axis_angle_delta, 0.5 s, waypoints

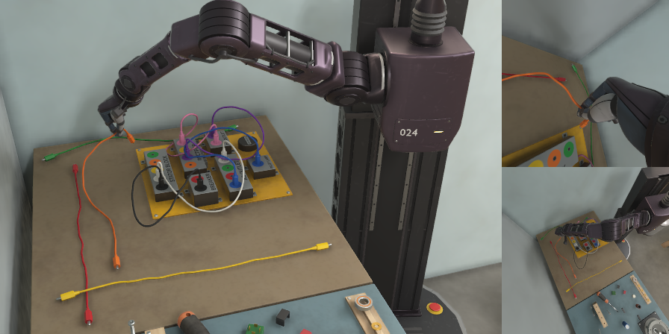R -8 -666 111, -16 8 -98, -53 -85 1, 0, tips 13 37 104, 14 44 106, 5 38 52, -8 36 47, -18 35 43. Base. Camera 1250 -377 829, -84 1 -55, 2 100 -1

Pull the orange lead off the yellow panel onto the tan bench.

position: 0.2 -3.8 -5.6; rotation: 0.00 -0.04 1.00 13.9; thumb: 0.2 2.0 -1.0; index: 0.3 -2.2 -1.1; middle: 0.0 0.0 0.0; ring: 0.0 0.0 0.0; little: 0.0 0.0 0.0
base: 0.0 0.0 0.0
